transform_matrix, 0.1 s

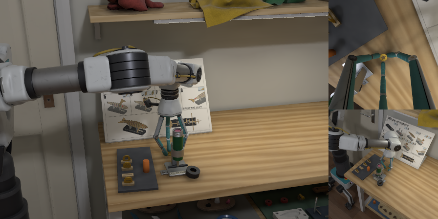R 568 52 12, 0 0 -100, 87 49 0, 25, tips 0 -17 199, 17 9 199, -17 9 199. Camera 388 -1119 639, 13 92 -37, 99 -14 -1
matrix: -0.491 0.871 -0.002 0.568 0.871 0.491 0.001 0.052 0.002 -0.001 -1.000 0.012; gripper: 0.025; thumb: 0.000 -0.017 0.199; index: 0.017 0.009 0.199; middle: -0.017 0.009 0.199

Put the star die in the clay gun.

matrix: -0.491 0.871 -0.004 0.567 0.871 0.491 -0.001 0.051 0.001 -0.004 -1.000 0.010; gripper: 0.016; thumb: 0.000 -0.012 0.199; index: 0.013 0.007 0.199; middle: -0.013 0.007 0.199
